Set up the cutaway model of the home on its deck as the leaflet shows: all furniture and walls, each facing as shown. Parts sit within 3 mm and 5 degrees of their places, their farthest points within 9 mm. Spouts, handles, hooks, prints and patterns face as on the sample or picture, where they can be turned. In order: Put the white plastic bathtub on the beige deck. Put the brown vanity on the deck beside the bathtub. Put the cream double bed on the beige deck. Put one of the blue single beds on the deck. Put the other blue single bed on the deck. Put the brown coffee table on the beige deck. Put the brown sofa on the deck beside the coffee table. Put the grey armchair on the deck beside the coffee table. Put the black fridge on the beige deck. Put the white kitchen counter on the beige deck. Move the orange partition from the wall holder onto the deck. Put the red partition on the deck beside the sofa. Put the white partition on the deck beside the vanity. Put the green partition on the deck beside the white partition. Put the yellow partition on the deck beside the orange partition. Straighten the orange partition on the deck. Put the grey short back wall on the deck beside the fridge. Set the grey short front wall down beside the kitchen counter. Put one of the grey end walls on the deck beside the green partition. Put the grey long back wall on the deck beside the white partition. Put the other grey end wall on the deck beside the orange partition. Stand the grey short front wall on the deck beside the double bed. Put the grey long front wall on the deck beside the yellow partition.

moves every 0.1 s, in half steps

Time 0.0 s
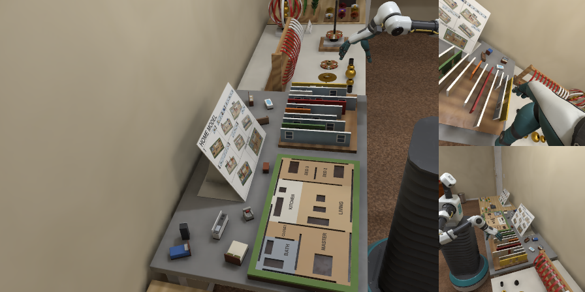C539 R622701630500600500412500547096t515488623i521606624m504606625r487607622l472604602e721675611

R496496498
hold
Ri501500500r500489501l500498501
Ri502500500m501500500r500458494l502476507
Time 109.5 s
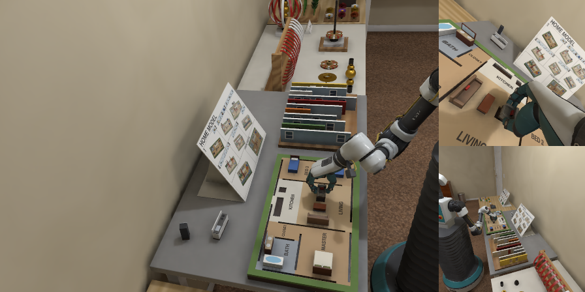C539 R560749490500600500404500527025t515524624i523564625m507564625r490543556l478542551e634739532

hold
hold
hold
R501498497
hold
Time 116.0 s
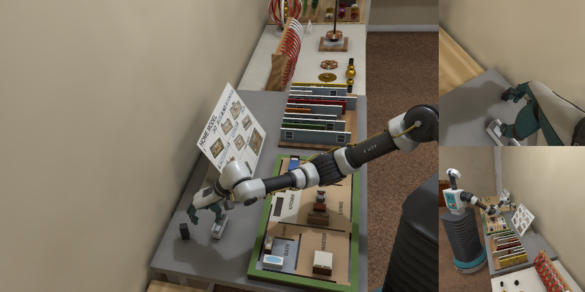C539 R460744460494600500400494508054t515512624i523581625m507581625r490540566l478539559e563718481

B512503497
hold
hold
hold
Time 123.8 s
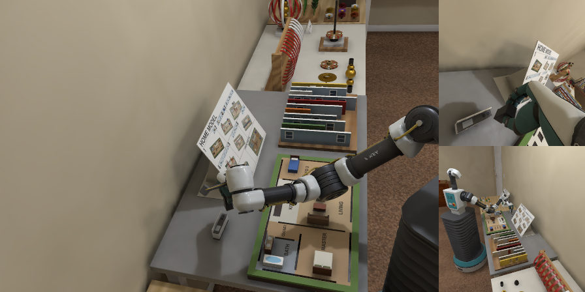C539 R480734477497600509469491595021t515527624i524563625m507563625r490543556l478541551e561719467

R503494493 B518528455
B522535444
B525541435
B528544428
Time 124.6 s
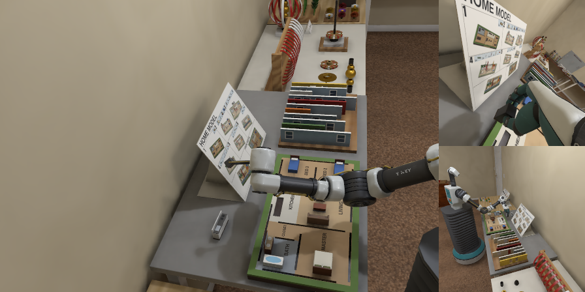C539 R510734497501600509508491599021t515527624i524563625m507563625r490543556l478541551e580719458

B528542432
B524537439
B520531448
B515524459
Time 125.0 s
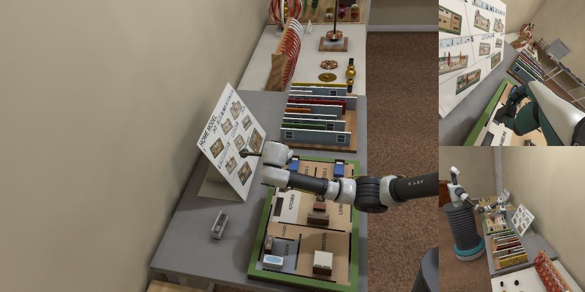C539 R525734503503600509525490596021t515527624i524563625m507563625r490543556l478541551e588719451

B511518471
B505509486
hold
hold
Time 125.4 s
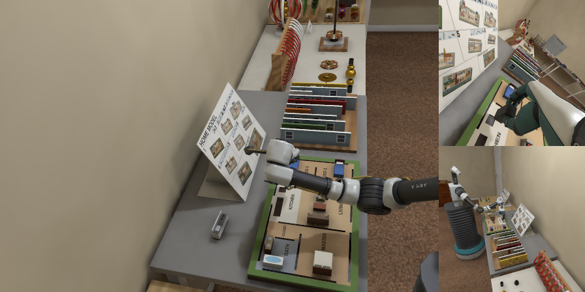C539 R528734504503600509529491595021t515527624i524563625m507563625r490543556l478541551e590719449

hold
hold
hold
hold
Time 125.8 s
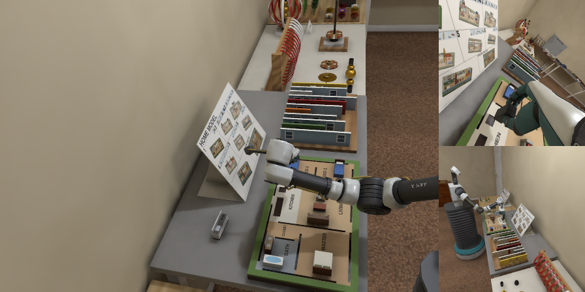C539 R528734503503600509529490595021t515527624i524563625m507563625r490543556l478541551e590719449

hold
hold
R502498499
R502512499
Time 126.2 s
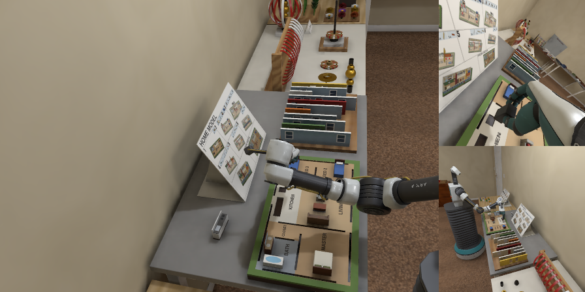C539 R528734504503600509529490595021t515527624i524563625m507563625r490543556l478541551e590719449

R500530500
R500538500498500501500
R498534501
R500520500
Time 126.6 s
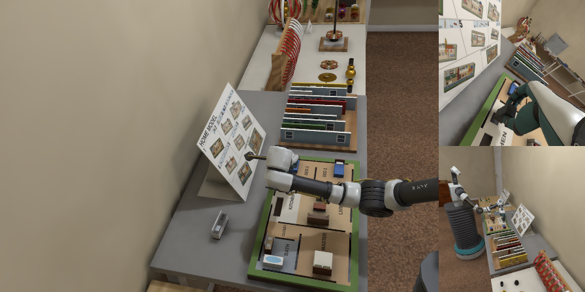C539 R528742504503600508529491595021t515527624i524563625m507563625r490543556l478541551e591720448

hold
hold
hold
R502500496499496498500
R502504496497490499500
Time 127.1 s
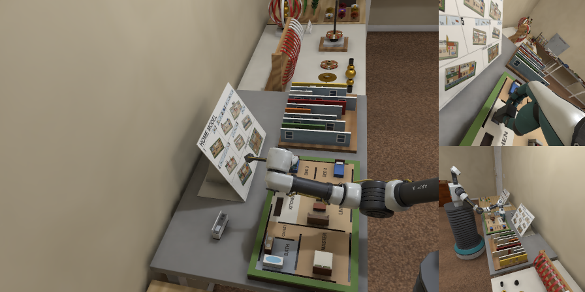C539 R528743504503600508527492596021t515527624i524563625m507563625r490543556l478541551e592721448

R502510496
R501512497498494501500
R501514497
R502512496
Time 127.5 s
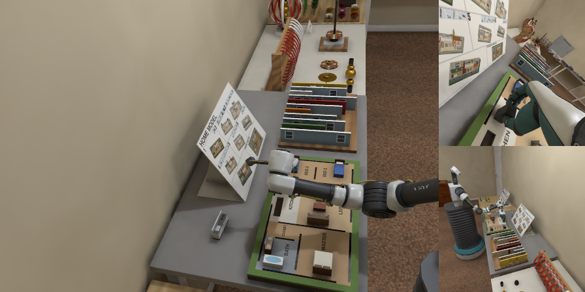C539 R528747504502600507523493597021t515527624i524563625m507563625r490543556l478541551e593722448

R503506498
hold
hold
R501496497
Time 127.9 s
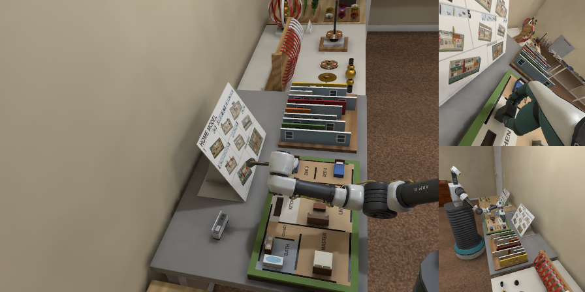C539 R528747504502600507523493597021t515527624i524563625m507563625r490543556l478541551e594722448

hold
Rt501512497i499494498m499495498
Rt500499500i500499500m500499500
Rt500498500i500502500m500502500
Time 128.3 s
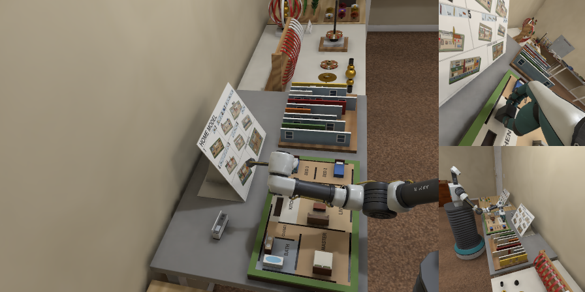C539 R528747504502600507523493597023t515525625i524564625m506563625r490543556l478541551e594722448

Rt500497500i500504500m500504500
Rt500492500i500511500m500512500r500499502l500499502
Rt500487500i500515500m500516500r500497503l500499504
R502486499t500490500m500512500r500499505l500499503
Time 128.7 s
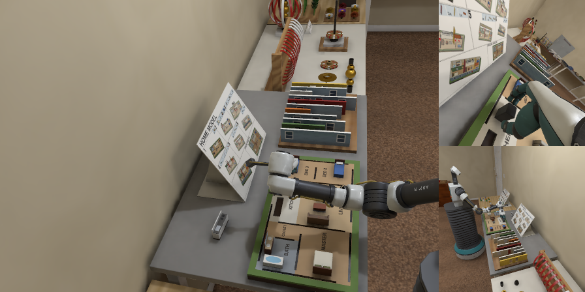C539 R528747504502600507523493597047t515515625i524577625m506577626r490541559l478540554e594722448

R502468499t500495500r500499503l501499505
R493452493500494500500t500499500r500500502
R479444483500484500500r500500502l501499504
R465454473500472500500r500500502l500500502
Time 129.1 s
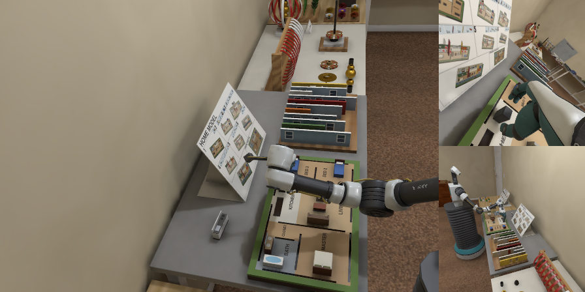C539 R525739502502600507517493598053t515513625i524580625m506580625r490541562l479539559e591721448

R453474467498464501500r500500502
R447492462497460499500r500500502
R445500463497460499500r500500502
R445504463498460501500r500500502
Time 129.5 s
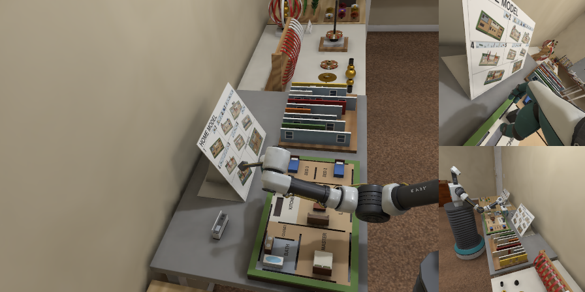C539 R513738495501600505488495599053t515513625i524580625m506580625r490541565l478539559e587721444

R446502464498460501500
R448502463498460501500
R448502463498458501500
R448504463498458501500
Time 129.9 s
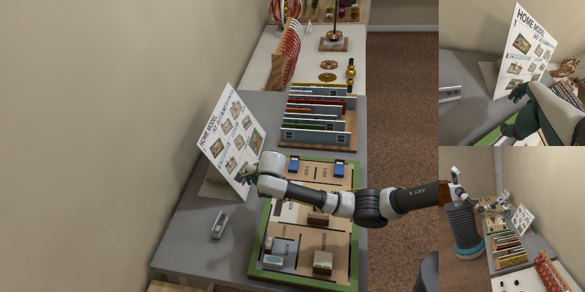C539 R502739488499600504460496592053t515513625i524580625m506580625r490541566l478539559e584721439

R446502464498460501500
R445502463497460499500
R445502463497460499500
R445502463498460501500
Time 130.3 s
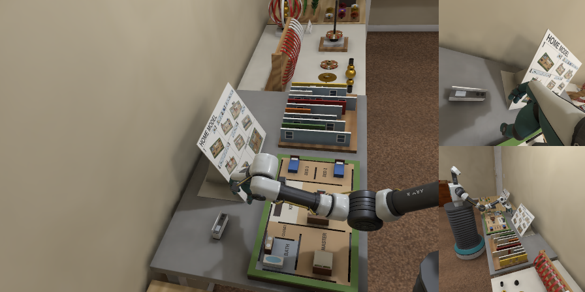C539 R490740480499600502436498577053t515513625i524580625m506580625r490541566l478539559e579718436

R445502463500460500500
R446502464499460498500
R445502463497458499500
R448504463498460501500
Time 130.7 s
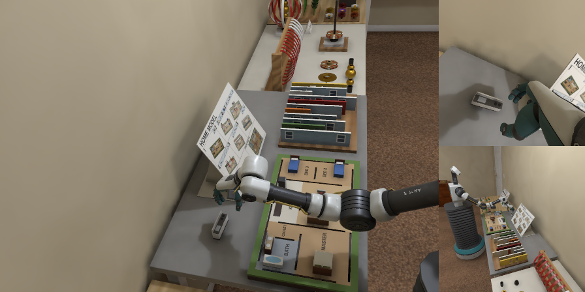C539 R478742473500600500416500555053t515513625i524580625m506580625r490541566l478539559e573713432

R449508465500460500500
R457518469500468500500
R470526477500476500500
R485526486500486500500
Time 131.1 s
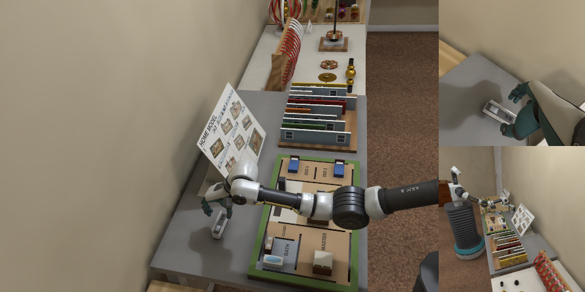C539 R470747468501600500407501536053t515513625i524580625m506580625r490541566l478539559e567707430

hold
hold
hold
hold
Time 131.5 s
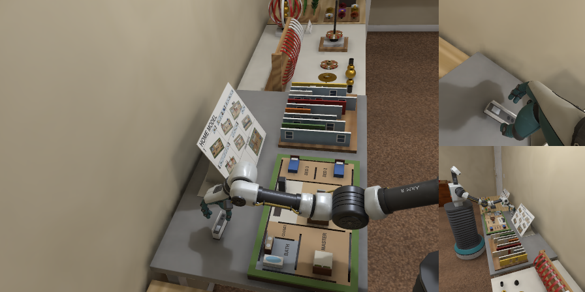C539 R470748468501600500406500535053t515513625i524580625m506580625r490541566l478539559e566706429

R503510501t500505500i500495500m500495500
R503524505
R502538503t500505500i500495500m500495500
R503540501t500504500i500495500m500495500
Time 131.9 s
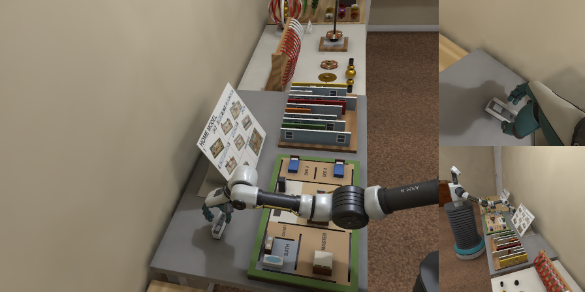C539 R470754469501600500406501535042t515518625i524575625m506575625r490541566l478539559e566706429

R502536496t500504500i500495500m500495500
R503526498t500504500i500495500m500495500
R503512498499502503500t500504500i500495500m500495500
Rt500505500i500495500m500495500
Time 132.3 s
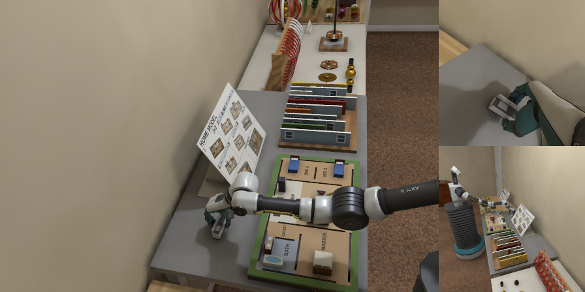C539 R470759468500600500407500536031t515523625i524568625m506568625r490541566l478539559e566706429

R503496498500500500500t500505500i500495500m500495500
Rt500505500i500495500m500495500
Rt500505500i500495500m500495500
Rt500505500i500495500m500494500
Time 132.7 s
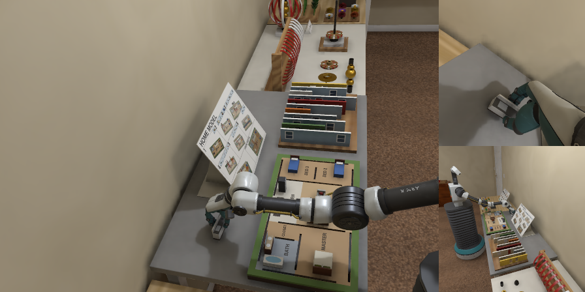C539 R470759469500600500407500535021t515527625i524563626m506563626r490541566l478539559e566706429

Rt500506498i499498499m500498498
Rt501515496i498495498m500495497r500500498l501500498
Rt502523492i498491496m499491495r500500497
R504486499t502523492i498489496m499489495r500500497l501500497
R509468499i499488496m499488495r500500497
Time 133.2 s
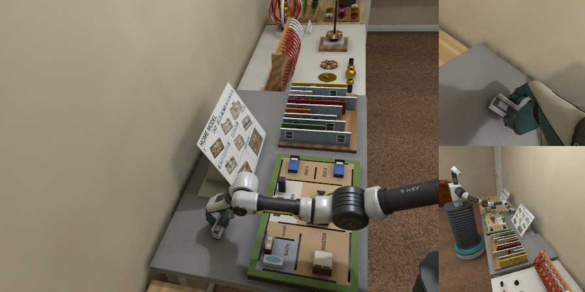C539 R470759468500600500406500535019t516529624i523563625m506563625r490541563l479539557e566706429

R525456505r500500497l500500498
R551454514500498500500r500500497l500500498
R574460522500496500500r500500497l500501498
R589466526500496500500
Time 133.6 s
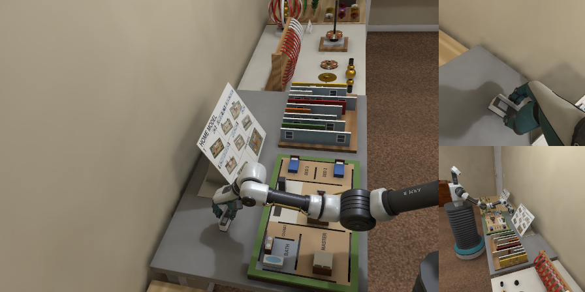C539 R478751471500600500406500534019t515529624i524563625m506563625r490540559l479540554e575715434

R597474528500496500500r500501497l500501498
R601478527500494500500
R601478527
R601480527497496499500m500489496r499501499l500501498
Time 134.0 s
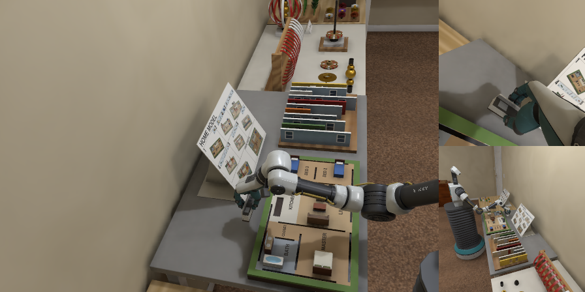C539 R498747477500600501405499531019t515529624i524563625m506563625r490541557l478541552e595723448

R600484528497494499500
R594490527
R581498522500496500500
R558510513
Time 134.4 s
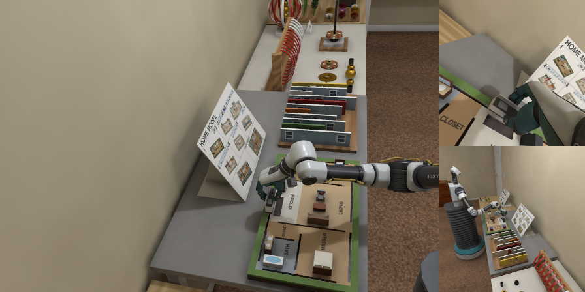C539 R517746482499600500404499528019t515529624i524563625m506563625r490542556l478542551e619716467

R533516506499498498500
hold
R503500501
hold
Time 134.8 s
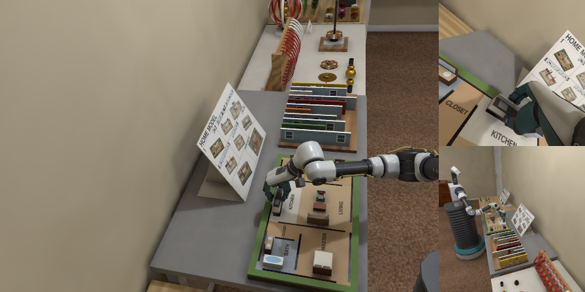C539 R521748483500600500404500527019t515529624i524563625m506563625r490542556l478542551e625712471

R502496499
hold
R503504498503500501500
R506514501504500502500
R504520502504500502500
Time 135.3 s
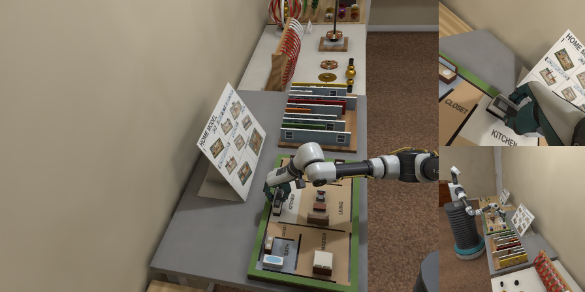C539 R522750484500600501404499527019t515529624i524563625m506563625r490542556l478542551e625713471

R503518501
R501514497
R501512497
R502508499
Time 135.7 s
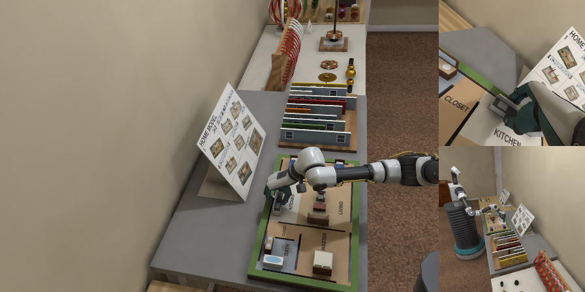C539 R522754484499600502404499527019t516529624i524563625m506563625r490542556l478542551e626715469

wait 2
Rt501519494i498490497m499490496r500501500
Rt500508498i499496499m500496498
Rt500499500i500501500m500501500r500499500
Rt500497500i500503500m500503500r500499500
Rt500496500i500505500m500505500
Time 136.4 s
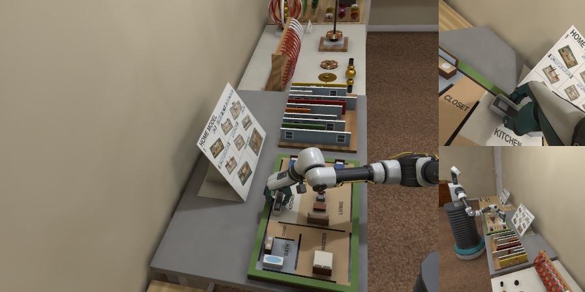C539 R522754484499600502404499527024t515526624i524565625m506565625r490542556l478542551e626715469

R502496499t500495500i500506500m500507500r500500503l500499503
R501480497t500498500i500504500m500504500r500499503
R502458499r500499507l501498506
R503436505501508502500l500499504
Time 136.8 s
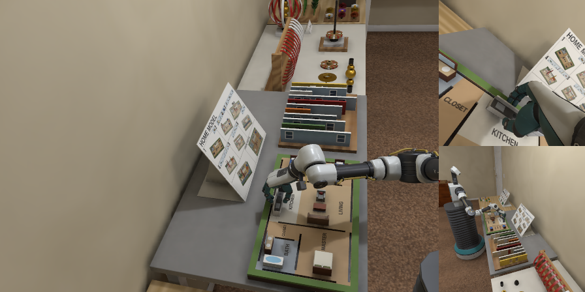C539 R522749484499600502404498528032t515523624i524570625m506570625r490540562l478540556e626713471

R505426514501516502500r500500504l500500503
R508444521501526502500r500500502l500500502
R512466531501536502500r500500502
R513484533499540503500
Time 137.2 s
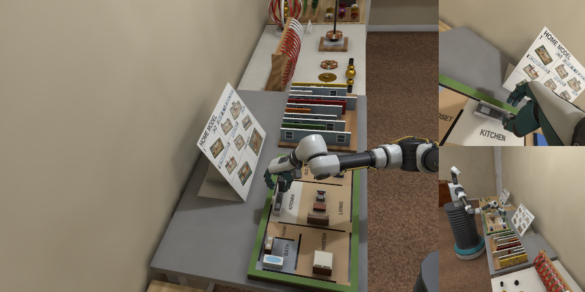C539 R524740490498600503412497547031t515524624i524570625m506570625r490540565l478540558e627705476

R512488535501540502500l501500501
R512492535501540502500
R511492534502540503500
R512492535502540503500
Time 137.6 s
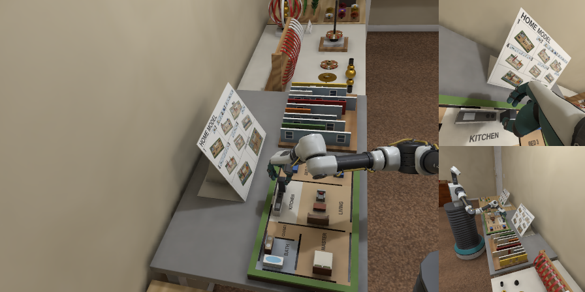C539 R526739497497600504429495570031t515524624i524570625m506570625r490541566l479540559e625707475

R514492534501540502500
R511490534503540501500
R511490534504540502500
R511492534504540502500
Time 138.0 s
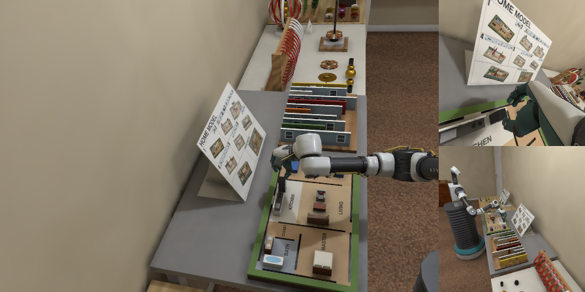C539 R528737505497600506451493587031t515524624i524570625m506570625r490541566l479540559e621711471

R512490535503540501500
R512490535503540501500
R512490535503540501500
R513492533503540501500
